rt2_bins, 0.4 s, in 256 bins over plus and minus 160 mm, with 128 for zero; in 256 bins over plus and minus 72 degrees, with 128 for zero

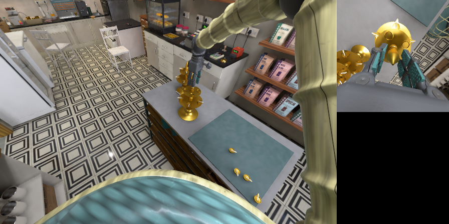R 822 149 1169, 0 0 -100, -95 31 -1, 39. Base. Camera 123 31 1643, 62 26 -74, 39 -92 0

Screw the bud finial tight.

0 127 128 128 128 128 163 166 128 128 128
